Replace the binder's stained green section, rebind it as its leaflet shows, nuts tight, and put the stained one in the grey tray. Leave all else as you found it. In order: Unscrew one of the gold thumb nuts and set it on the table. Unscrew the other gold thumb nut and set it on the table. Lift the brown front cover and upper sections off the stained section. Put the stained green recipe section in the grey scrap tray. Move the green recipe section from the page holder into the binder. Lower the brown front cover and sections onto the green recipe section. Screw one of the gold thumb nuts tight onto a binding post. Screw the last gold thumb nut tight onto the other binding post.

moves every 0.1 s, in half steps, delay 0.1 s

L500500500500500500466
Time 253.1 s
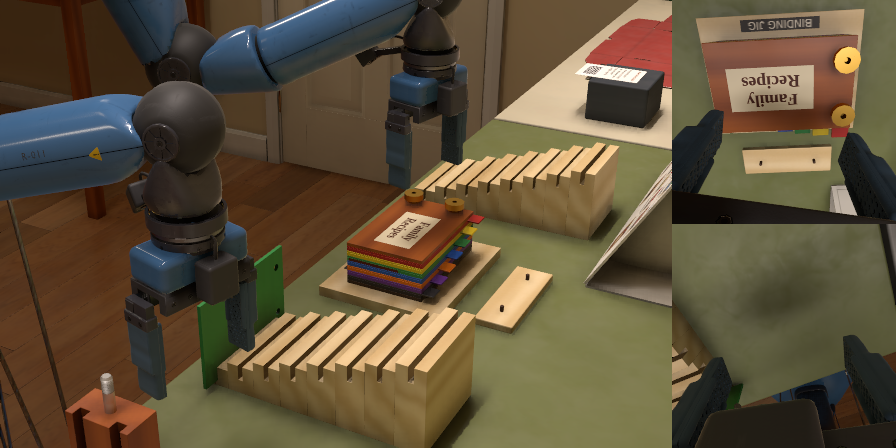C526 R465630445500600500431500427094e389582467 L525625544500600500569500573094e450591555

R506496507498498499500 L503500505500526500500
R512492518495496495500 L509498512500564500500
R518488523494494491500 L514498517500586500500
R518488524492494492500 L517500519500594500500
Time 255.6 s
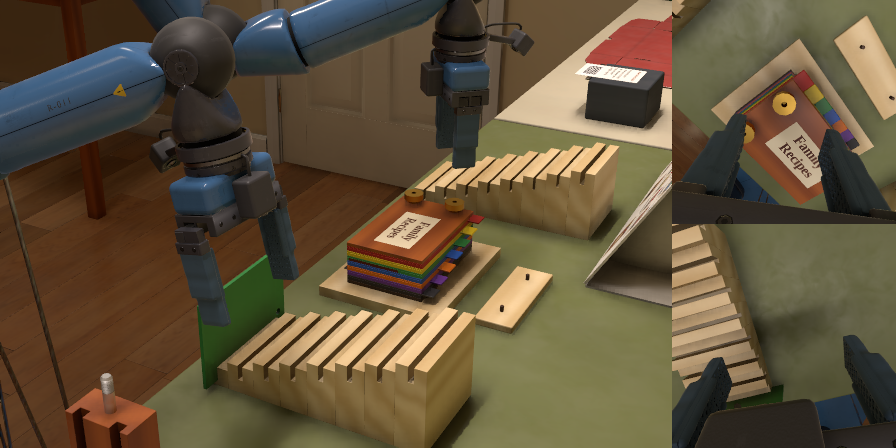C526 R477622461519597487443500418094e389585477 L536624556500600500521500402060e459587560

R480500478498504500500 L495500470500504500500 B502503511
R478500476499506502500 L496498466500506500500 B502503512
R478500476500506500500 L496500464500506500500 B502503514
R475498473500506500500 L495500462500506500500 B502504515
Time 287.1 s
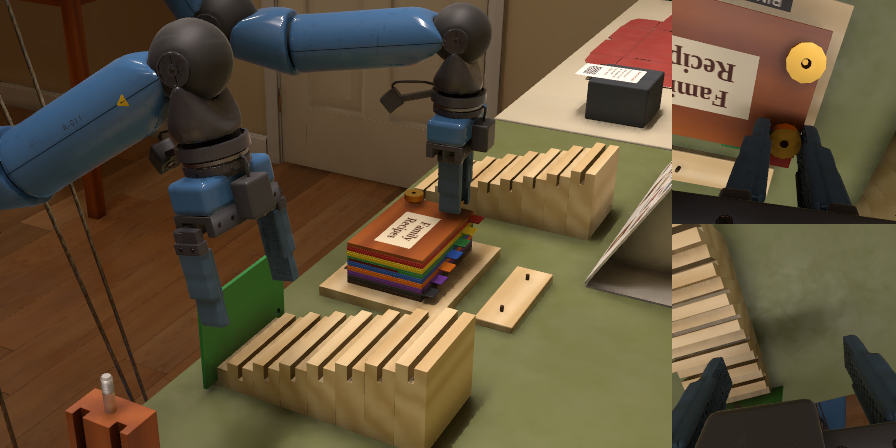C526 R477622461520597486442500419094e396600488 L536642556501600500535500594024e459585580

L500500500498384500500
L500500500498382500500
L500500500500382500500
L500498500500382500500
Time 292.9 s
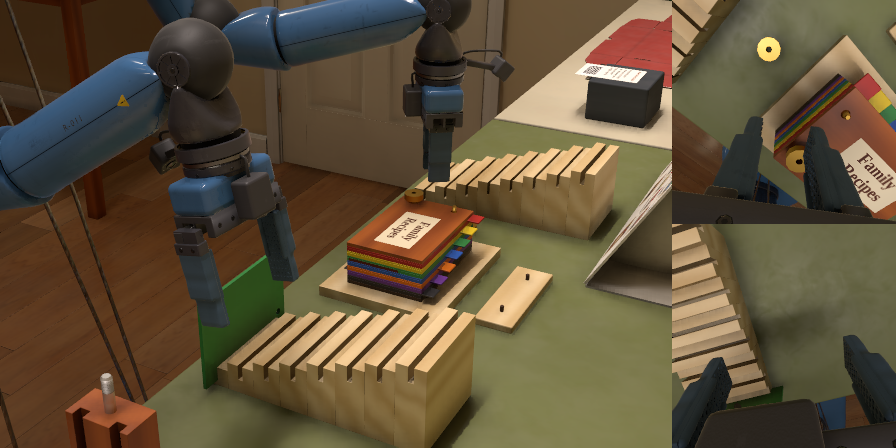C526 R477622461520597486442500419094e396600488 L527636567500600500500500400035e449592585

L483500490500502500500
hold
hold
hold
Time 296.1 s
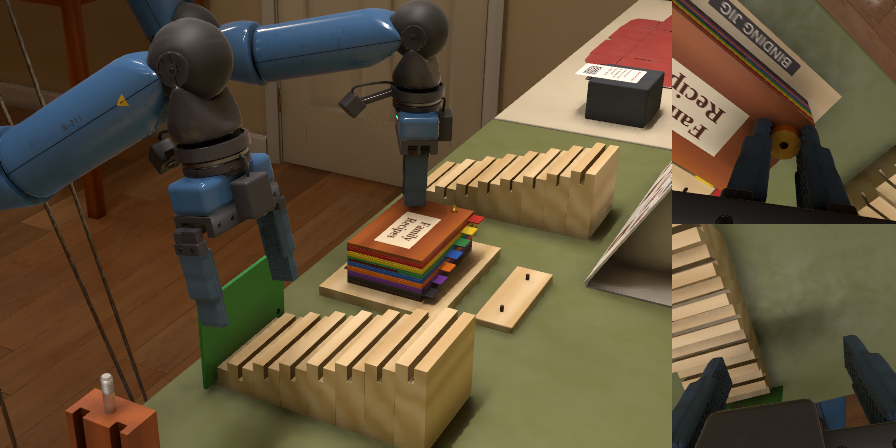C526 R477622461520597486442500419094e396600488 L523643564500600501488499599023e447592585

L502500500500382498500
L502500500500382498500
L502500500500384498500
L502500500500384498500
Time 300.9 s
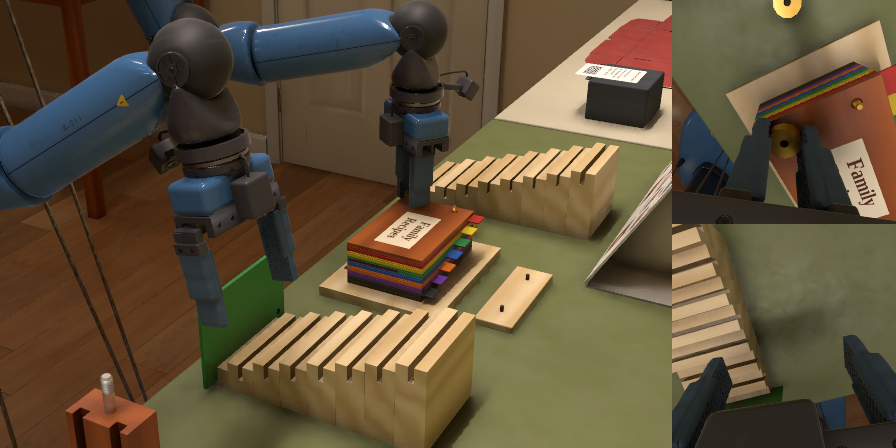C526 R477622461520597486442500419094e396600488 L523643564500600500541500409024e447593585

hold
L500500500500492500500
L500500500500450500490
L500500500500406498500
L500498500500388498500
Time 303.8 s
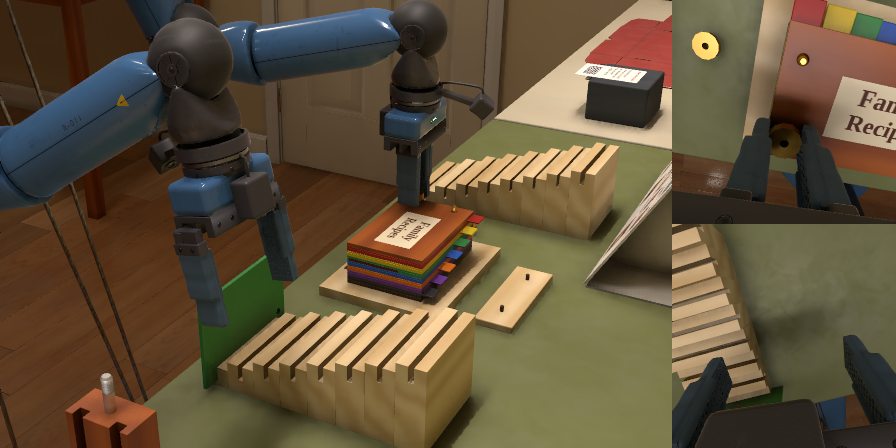C526 R477622461520597486442500419094e396600488 L523643564500600500454500411028e447593585

L500498500
hold
hold
hold
L500500500500548500500
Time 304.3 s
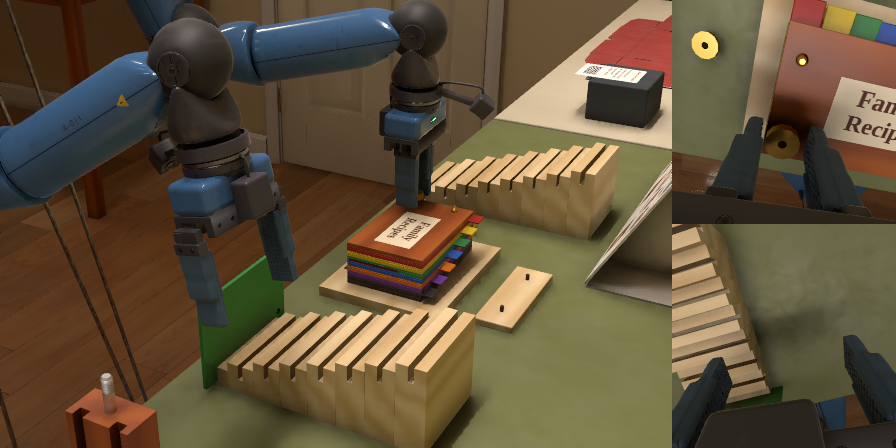C526 R477622461520597486442500419094e396600487 L523643564500600500453500411035e447593585

L500500500500598500500
L498500500500616500500
L498500500500618500500
L500500502500616500500
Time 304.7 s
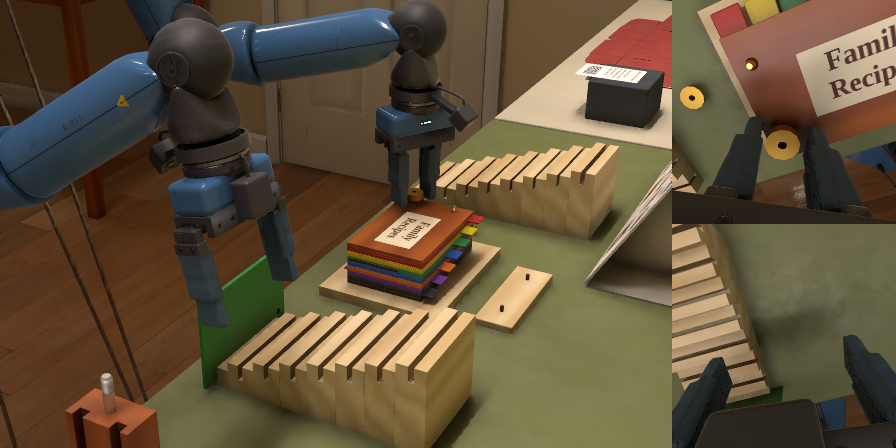C526 R477622461520597486442500419094e396600488 L523643564500600500407500463035e446593585

L500498502500616500500
L500498500500618500500
L500500500500618500500
L500500500500616502500
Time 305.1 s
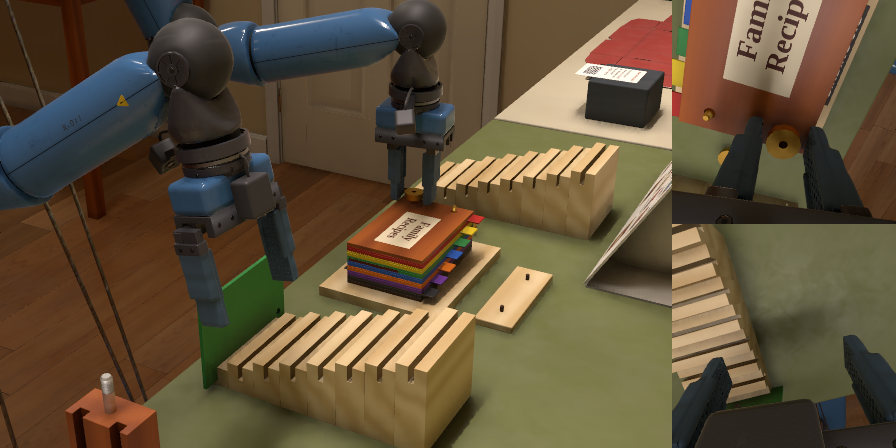C526 R477622461520597486442500419094e396600488 L523643564501600500413500550035e446593585

L500500500500616502500
L500500500500618500500
L498500500500616500500
L498498500500616500500
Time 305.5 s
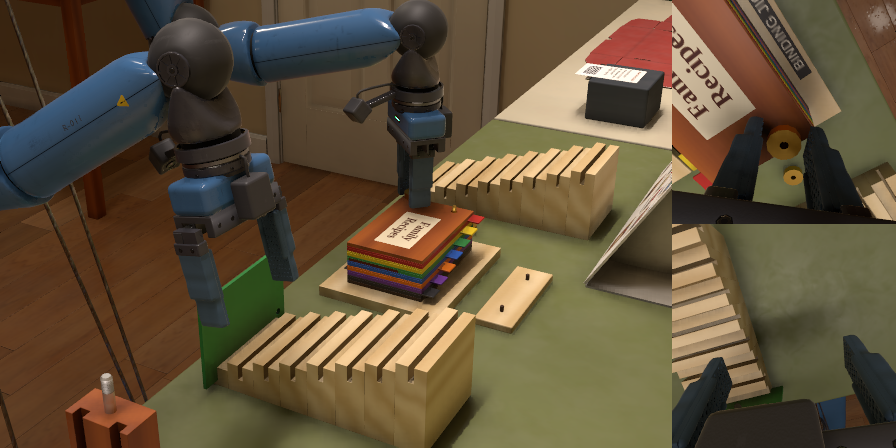C526 R477622461520597486442500419094e396600488 L523643564500600500484500599035e447593585

L500498500500618500500
L500500500500618500500
L500500500500616500500
L500500500500616500500
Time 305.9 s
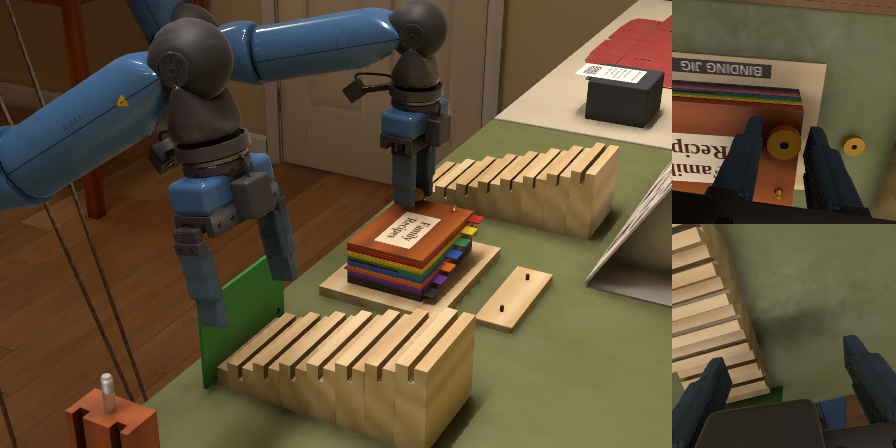C526 R477622461520597486442500419094e396600488 L523643564500600500568500574035e446593585

L500500500500616500500
L500500500500616500500
L498498500500618500500
L498498500500618500500
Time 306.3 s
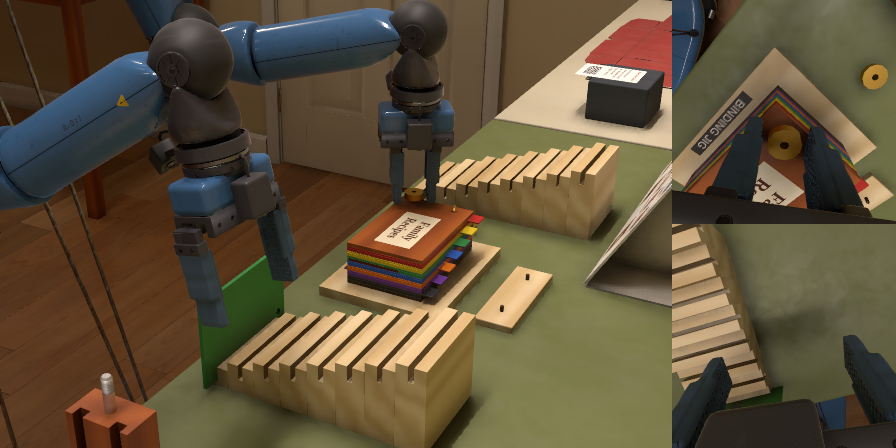C526 R477622461520597486442500419094e396600488 L523643564500600500600500494035e447593585

L500500500500616500500
L500500500500616500500
L500500500500608500482
L500500500500568500500
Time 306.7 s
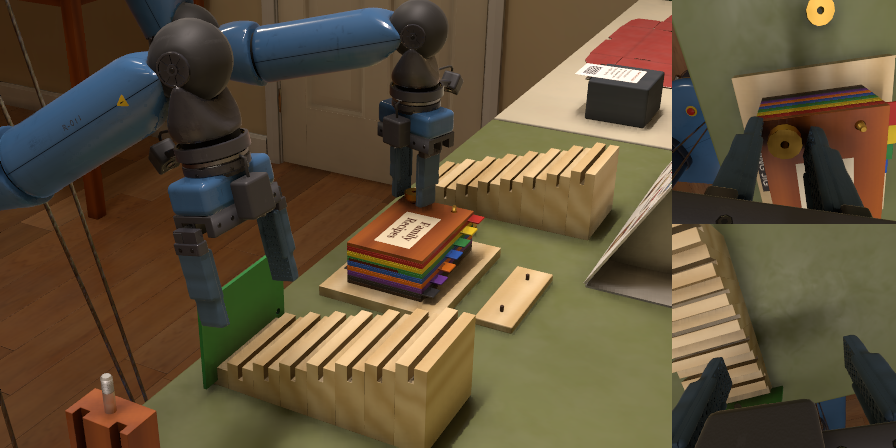C526 R477622461520597486442500419094e396600488 L523643564500600500558500418035e447593585

hold
hold
L498500500500500500500
hold
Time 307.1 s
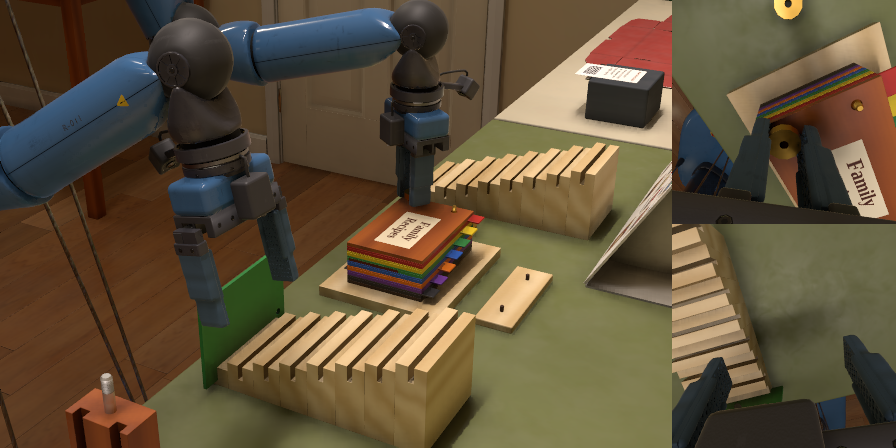C526 R477622461520597486442500419094e396600488 L523643564500600500541500409025e447593585

L500498500500492500500
L500498500500450500490
L500498500500406500500
L500498502500386500500
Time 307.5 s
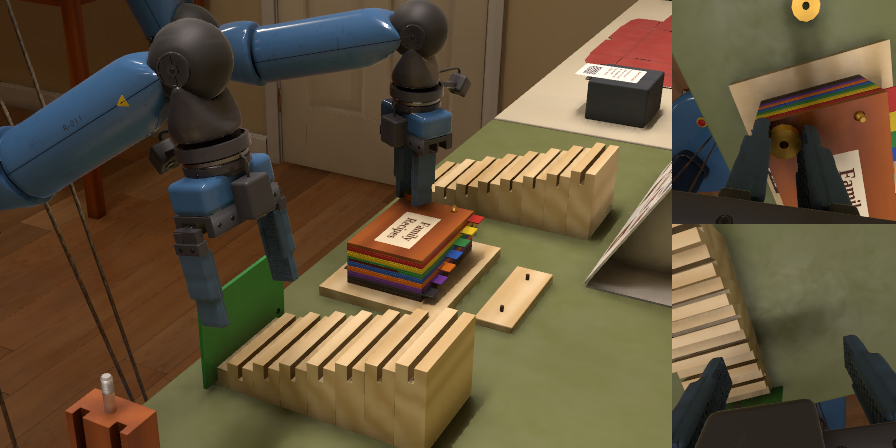C526 R477622461520597486442500419094e396600488 L523643564500600500563500423024e447593585

L500498502500384500500
L498498500502384500500
L498500500502382500500
L500500500500382500500
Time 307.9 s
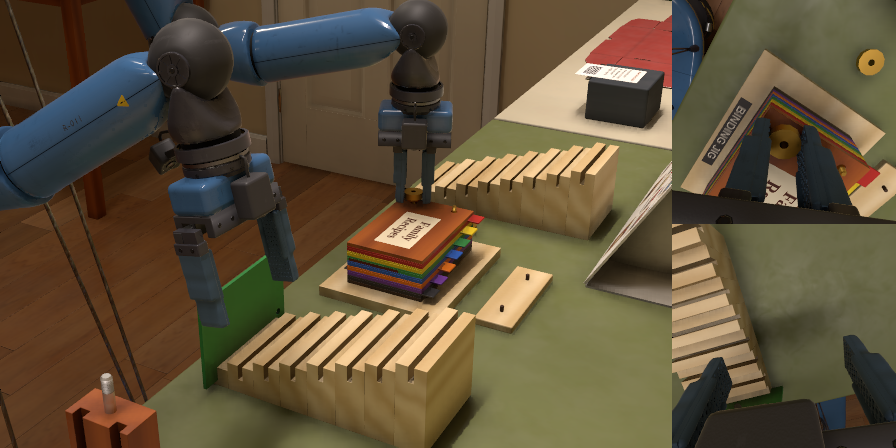C526 R477622461520597486442500419094e396600487 L523643564500600500600500500024e446593585

L500498502500384500500
L500498502500384500500
L499498502500382500500
L498500500500382500500
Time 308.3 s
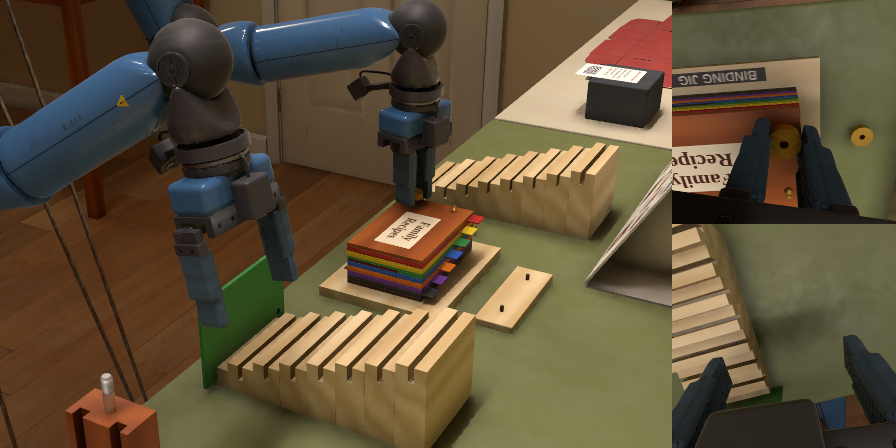C526 R477622461520597486442500419094e396600487 L523643564500600499562500578024e446593585

L500500500500384502500
L500500500500382502500
L499498502500382500500
L499498502502384500500
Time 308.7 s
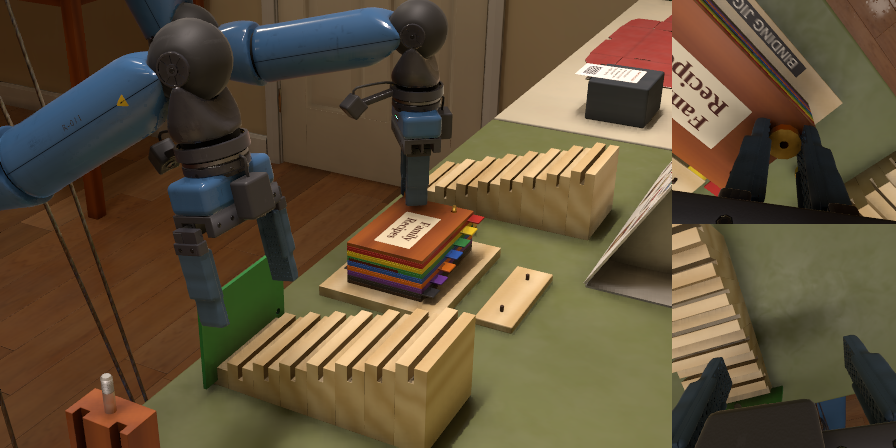C526 R477622461520597486442500419094e396600488 L523643564500600499477501597024e447593585

L498498500502384501500
L498498500500382502500
L499498502500382500500
L499498502500382500500
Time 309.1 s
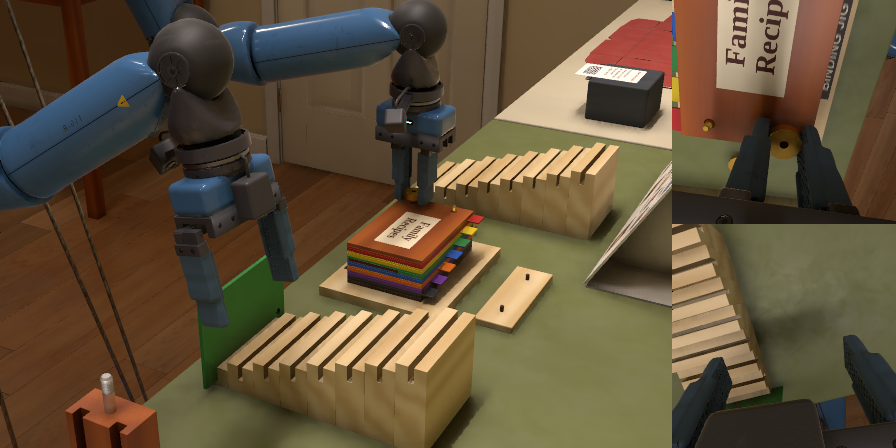C526 R477622461520597486442500419094e396600488 L523643564500600500410500543024e446593585

L498500500500384502500
L498500500500384502500
L498500500500384500500
L498498500500382500500
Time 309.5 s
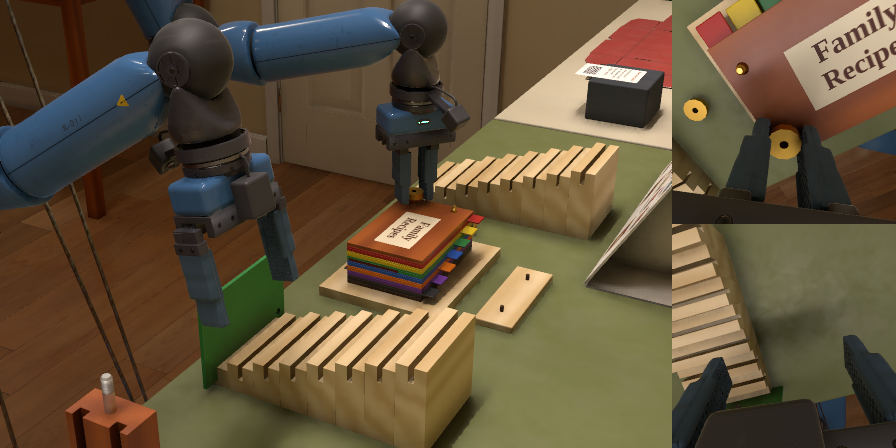C526 R477622461520597486442500419094e396600488 L523643564500600500410500456024e447593585

L498498500500390502515
L500498500500434502510
L500498500500478500500
hold
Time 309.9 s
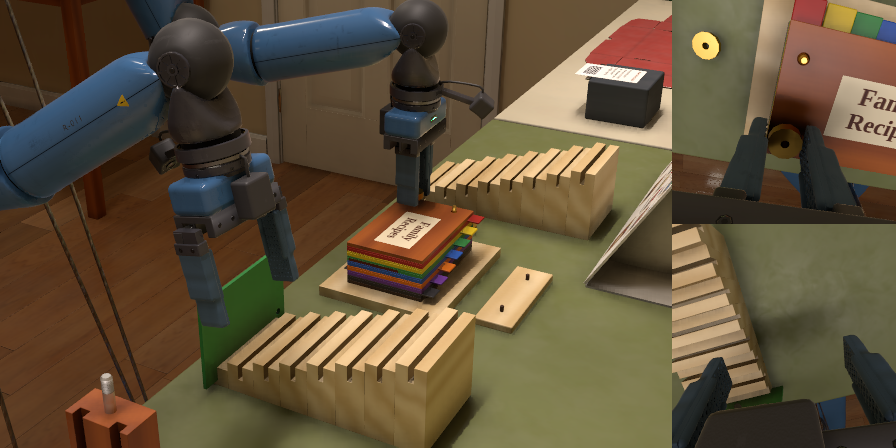C526 R477622461520597486442500419094e396600488 L523643564500600500453500412036e447593585

hold
hold
L500500500
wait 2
L500500500500550500500
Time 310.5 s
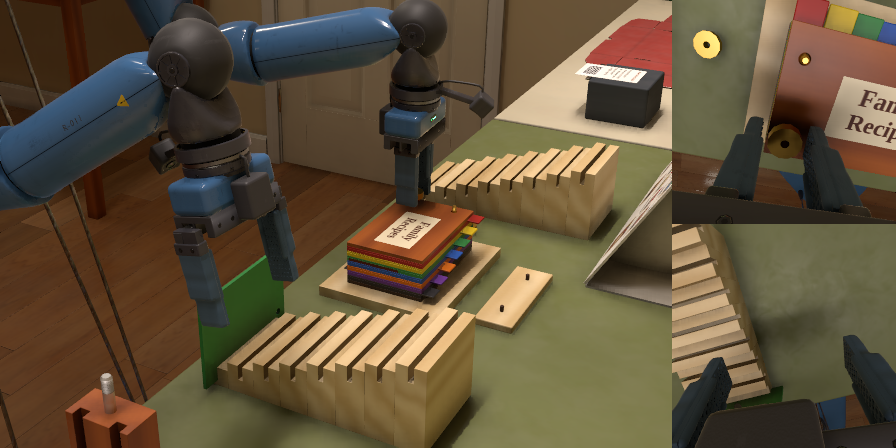C526 R477622461520597486442500419094e396600488 L523643564500600500454500411034e446593585

L500500500500600500500
L500498500500616500500
L500498500500616500500
L500500500500616500500
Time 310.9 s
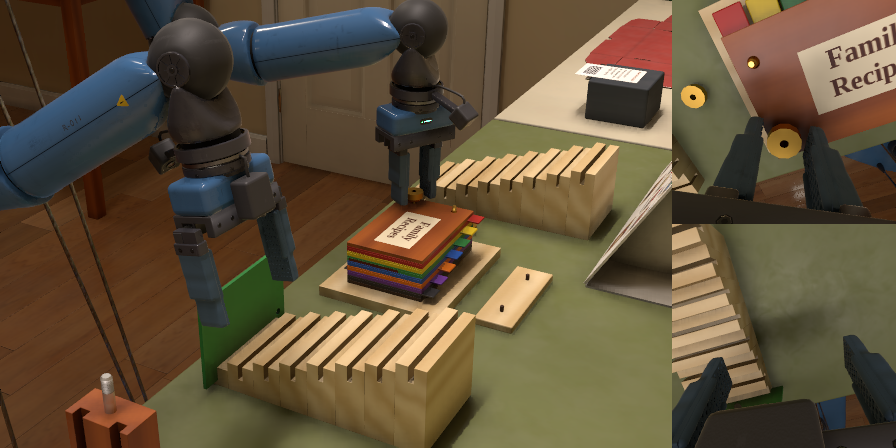C526 R477622461520597486442500419094e396600488 L523643564500600500407500463034e447593585

L498500500500616500500
L498500499500616500500
L500500498500618500500
L500500500500618500500
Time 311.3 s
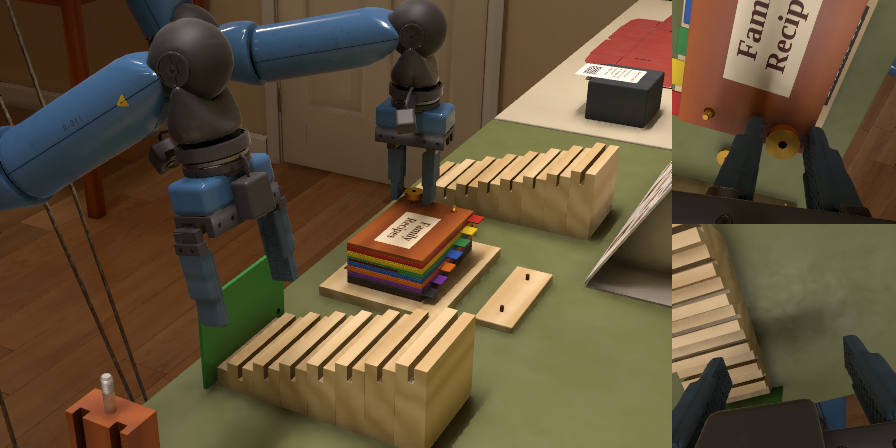C526 R477622461520597486442500419094e396600488 L523643564500600500413500549034e446593585

L500498500500616500500
L500500500500616500500
L500500500500616500500
L500500500500618500500
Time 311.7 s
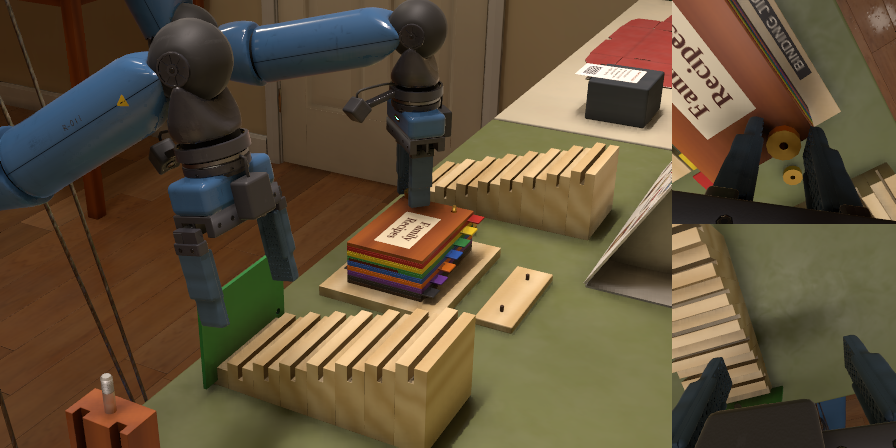C526 R477622461520597486442500419094e396600488 L523643564500600500484500599034e446593585

L500498500500618500500
L500498500500618500500
L500500500500616500500
L498500500500616500500
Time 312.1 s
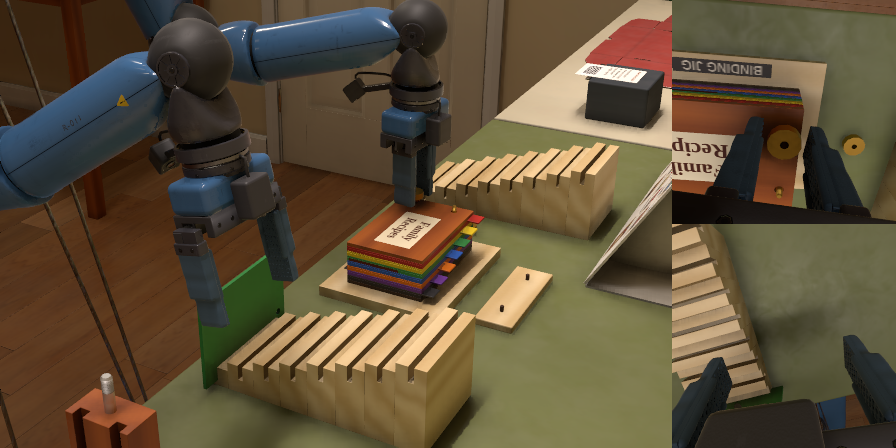C526 R477622461520597486442500419094e396600488 L523643564500600500568500574034e446593585

L498500500500616500500
L500500500500618500500
L500500500500618500500
L500498500500618500500
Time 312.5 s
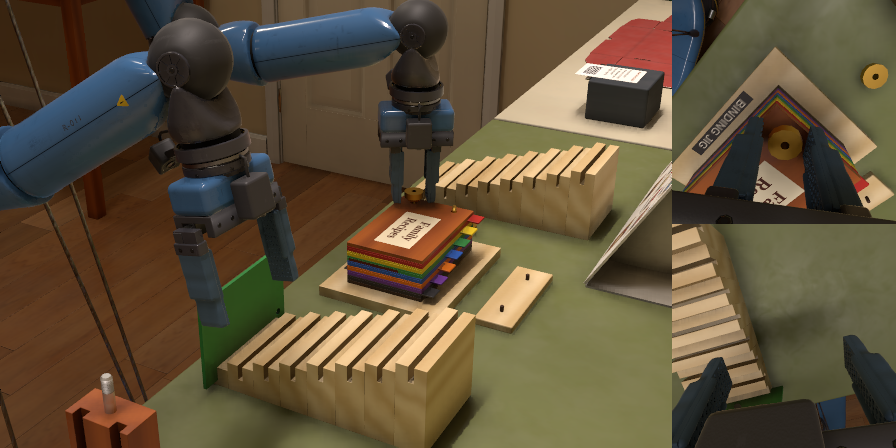C526 R477622461520597486442500419094e396600488 L523643564500600500600500493034e447593585

L500498500500616500500
L500500500500616500500
L498500500500608500482
L500500500500568498500
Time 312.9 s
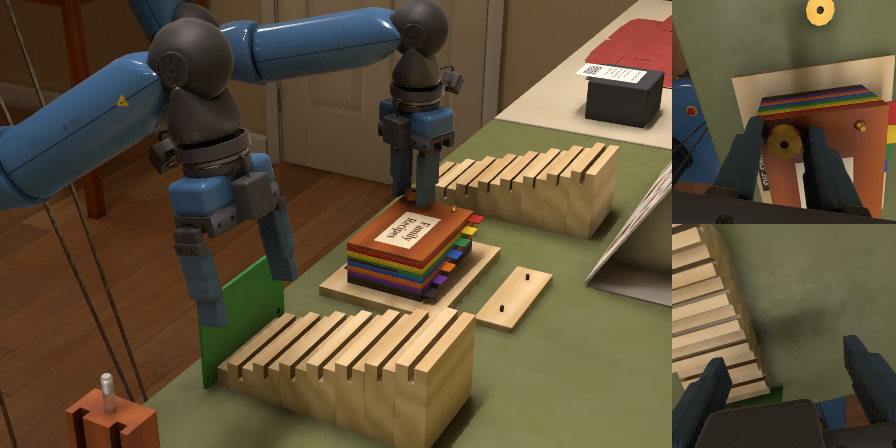C526 R477622461520597486442500419094e396600488 L523643564499600500558500419034e447592585

hold
hold
L500500500500492500500
L500500500500450500500
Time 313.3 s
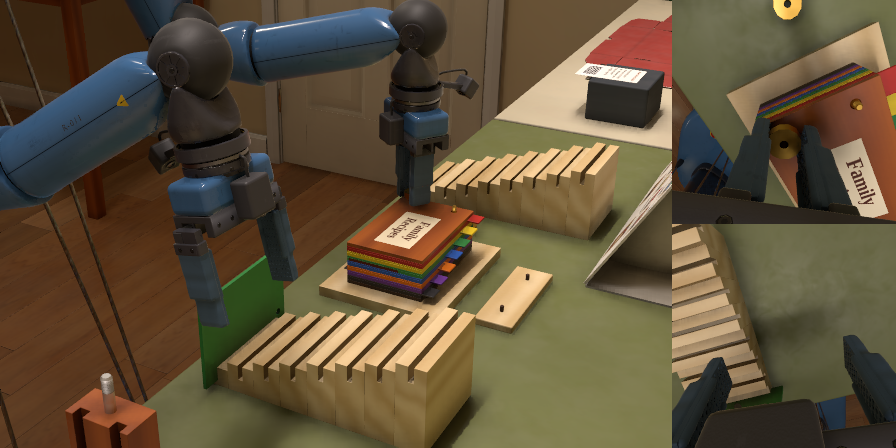C526 R477622461520597486442500419094e396600488 L523643564500600500541500409025e446593585

L500500500500406500500
L500500500500386500500
L500500500500384500500
L500500500500384500500
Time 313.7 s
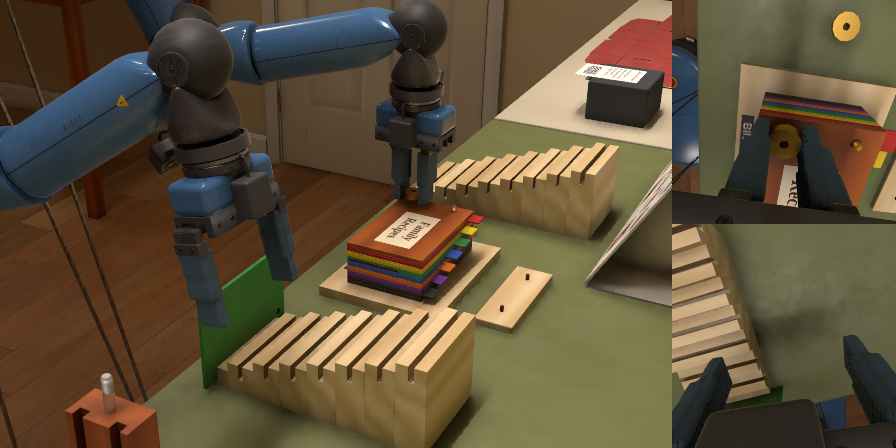C526 R477622461520597486442500419094e396600488 L523643564500600500590500457025e447593585

L498500500500384500500
L498498500500382500500
L500500500500382500500
L500500500500384502500
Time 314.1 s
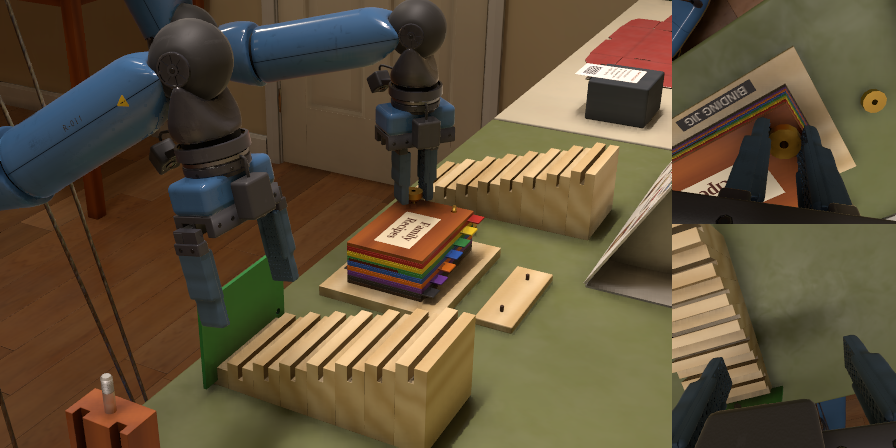C526 R477622461520597486442500419094e396600487 L523643564501600500590500544025e446593585

L498498500500384502500
L498500500500382500500
L498500500500382500500
L498500500500384500500
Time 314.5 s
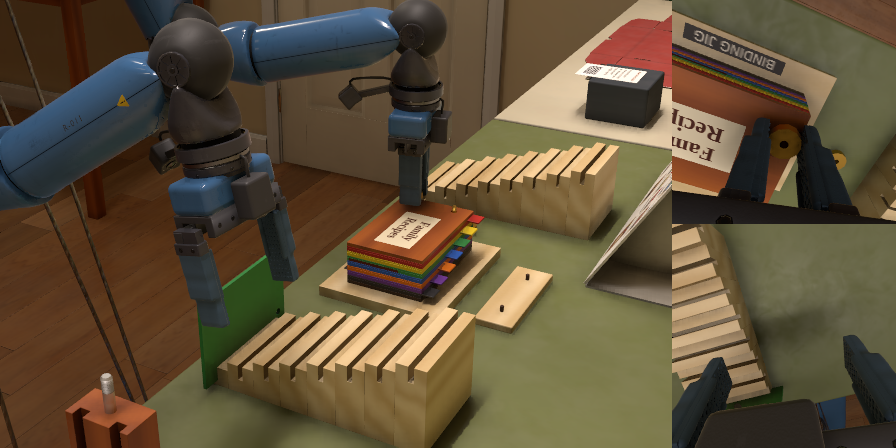C526 R477622461520597486442500419094e396600488 L523643564500600500522500598025e446593585

L500500500500384500500
L500500500500382500500
L498500500500382500500
L498500500500384500500
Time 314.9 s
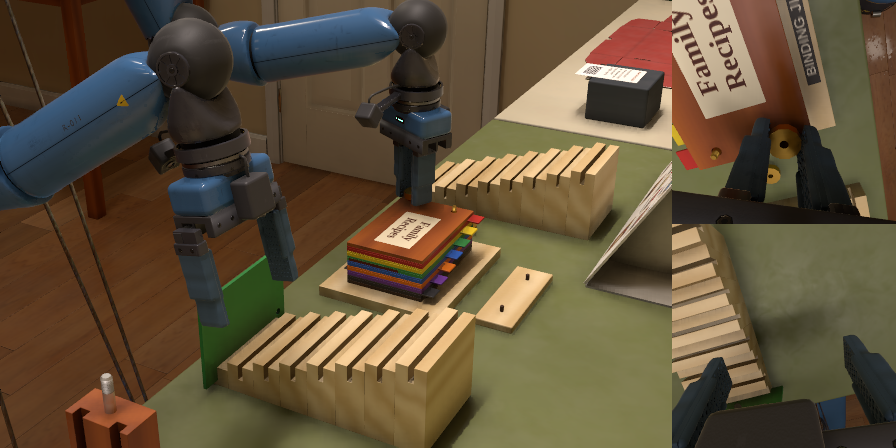C526 R477622461520597486442500419094e396600488 L523643564500600500437500578025e446593585

L498500500500384500500
L498500500498382500500
L498500500498382500500
L498500500500382502500
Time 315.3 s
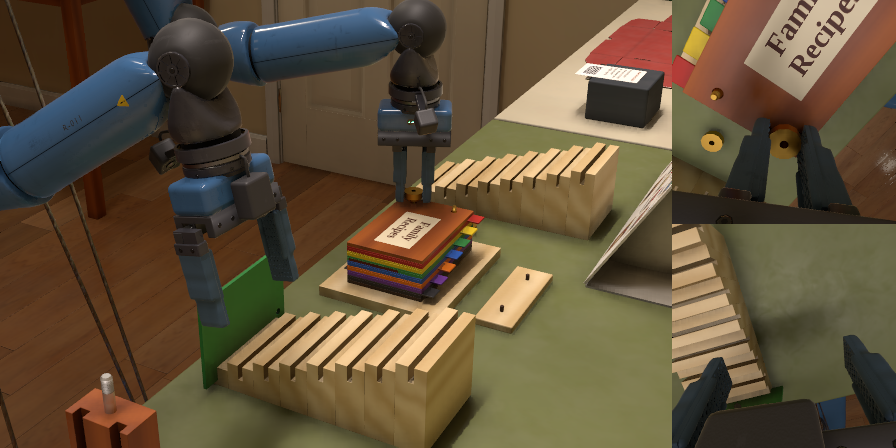C526 R477622461520597486442500419094e396600488 L523643564501600500401501488025e446593585

L500500500500384502500
L498500500500384502500
L498498500500392500514
L498498500500432500510
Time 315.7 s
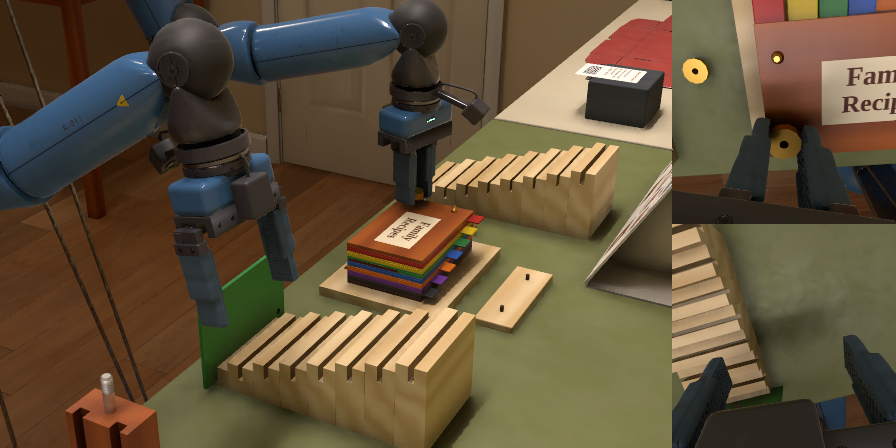C526 R477622461520597486442500419094e396600488 L523643564500600500437500422025e447593585

L500498498500476500500
hold
hold
L500500500
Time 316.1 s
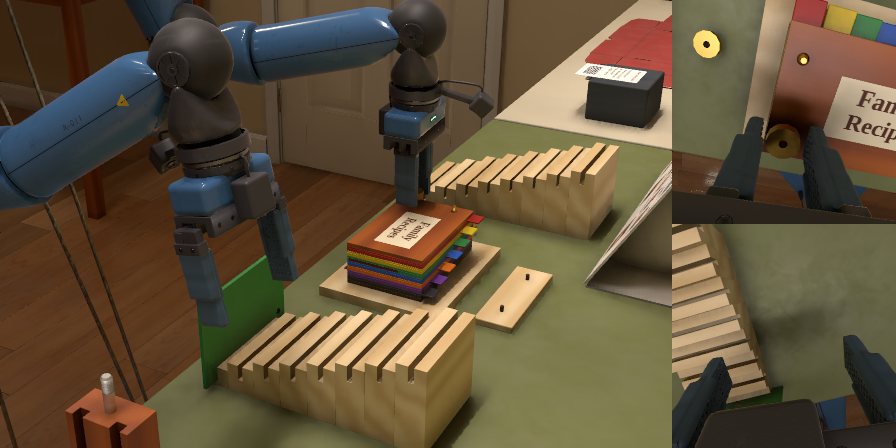C526 R477622461520597486442500419094e396600488 L523642564500600500454500411035e446593585

hold
hold
hold
L500498500500550500500
L500498500500600500500
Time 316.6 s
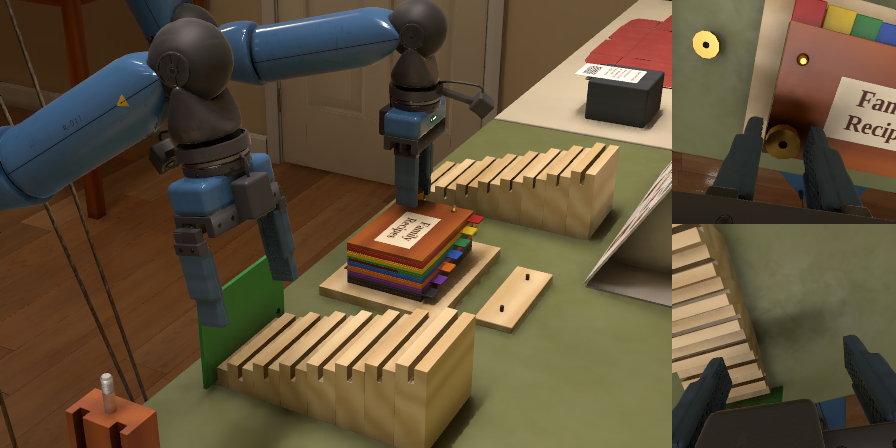C526 R477622461520597486442500419094e396600487 L523643564500600500449500414035e446593585

L500500500500616500500
L498500500500616500500
L498500500500616500500
L500500500500616500500
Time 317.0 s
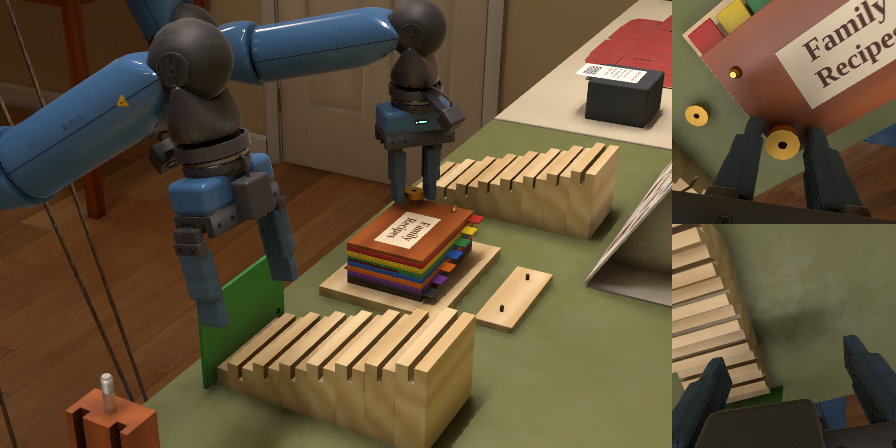C526 R477622461520597486442500419094e396600488 L523642564500600500401500484035e446593585

L500500500500618502500
L500498502500618502500
L500498500500616500500
L500500500500616500500
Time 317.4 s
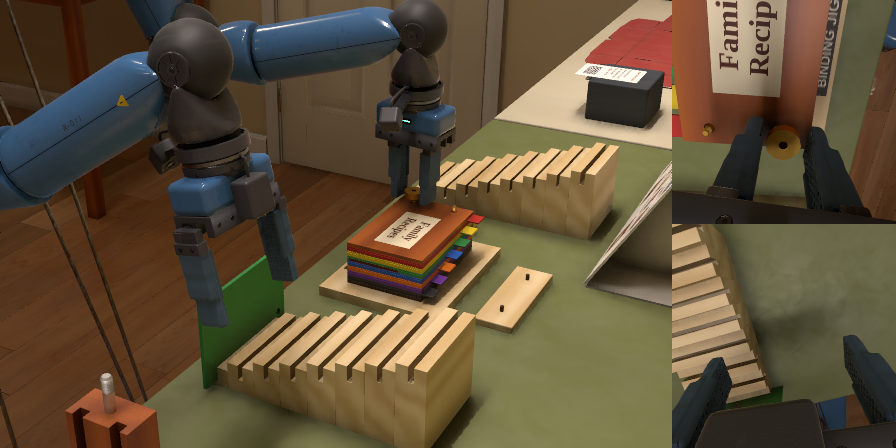C526 R477622461520597486442500419094e396600488 L523642564500600500434500575035e447593585

L500500500500616500500
L500498500500618500500
L500498500500618500500
L500500500500616500500
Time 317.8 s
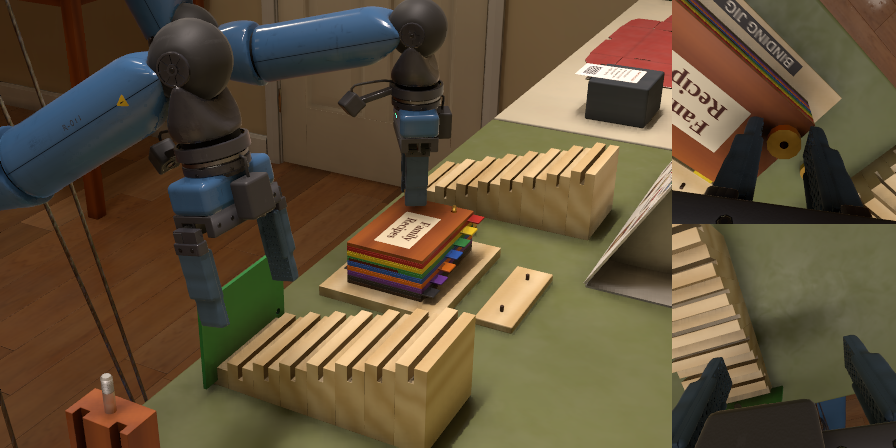C526 R477622461520597486442500419094e396600488 L523642564500600500507500600035e447593585

L500500500500616500500
L498500500500618500500
L498500500500618500500
L500500500500616500500
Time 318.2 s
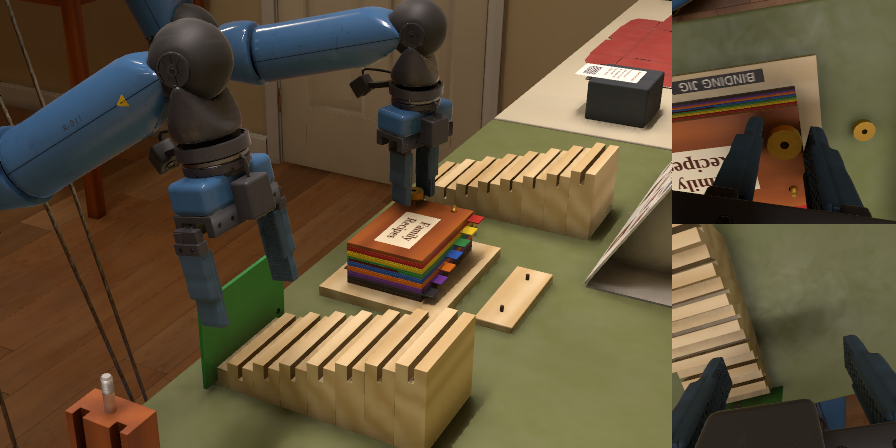C526 R477622461520597486442500419094e396600488 L523642564500600500582500557035e446593585

L500498500500616500500
L500498500500616500500
L500500500500618500500
L500500500500618500500
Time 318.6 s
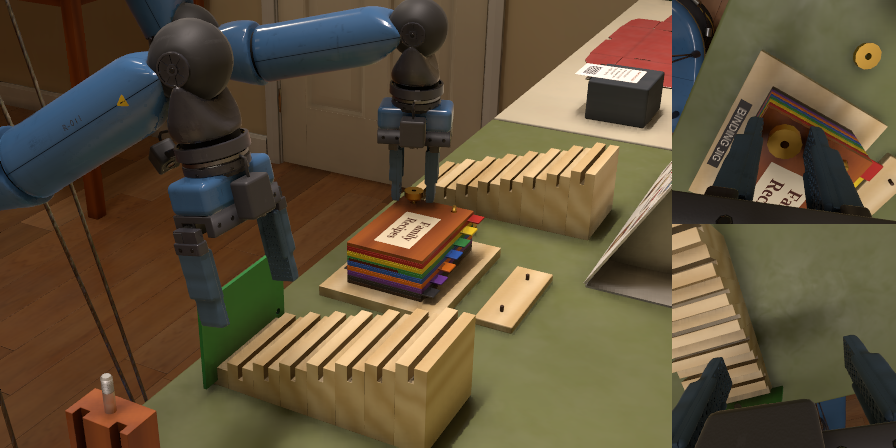C526 R477622461520597486442500419094e396600488 L523642564500600500596500472035e447593585

L500500500500616500500
L500500500500608500482
L500500500500568500500
hold
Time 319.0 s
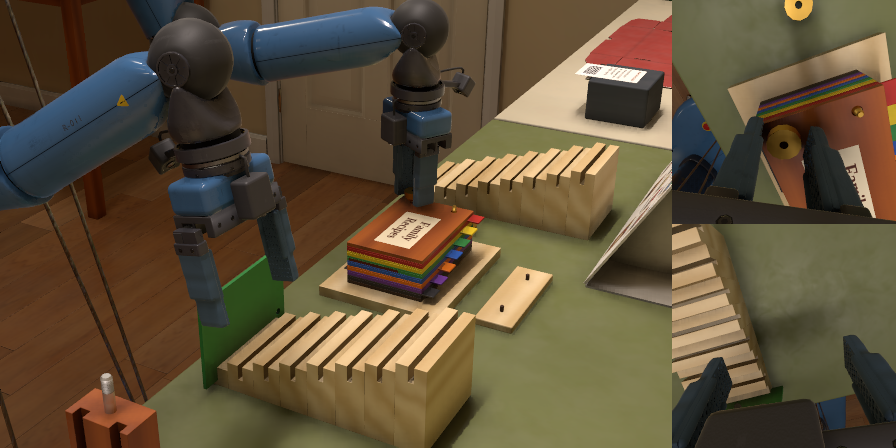C526 R477622461520597486442500419094e396600488 L523643564499600500544500410035e447592585

hold
L498498500500500498500
hold
L500498500500492500500
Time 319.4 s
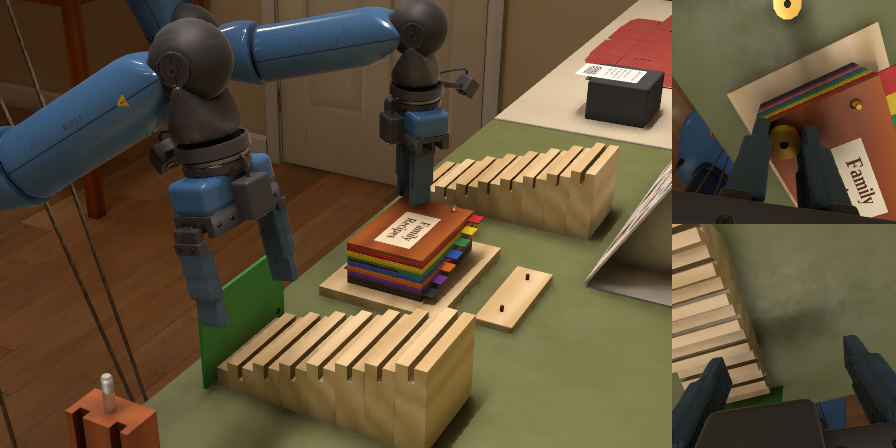C526 R477622461520597486442500419094e396600488 L523643564500600500541500409024e447593585

L500498500500450500500
L500498500500406500490
L500498500500386500500
L500498500500384500500
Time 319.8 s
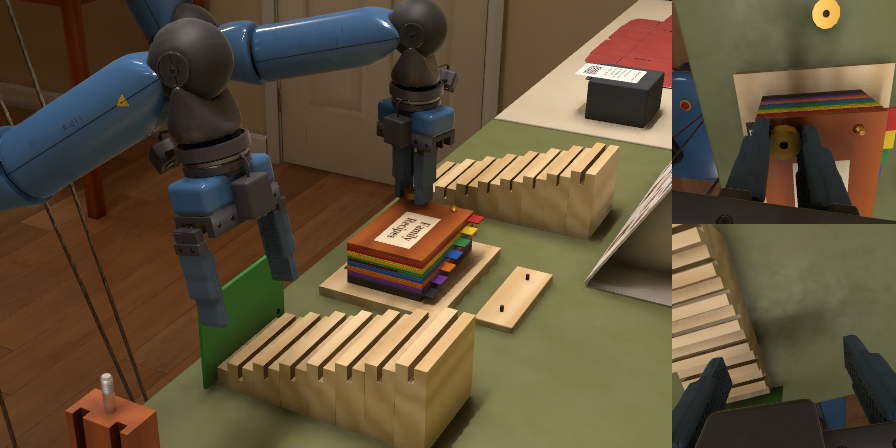C526 R477622461520597486442500419094e396600488 L523642564500600500579500438024e446593585

L500498500500384500500
L500498500500382500500
L500498502500382500500
L500498502500382500500
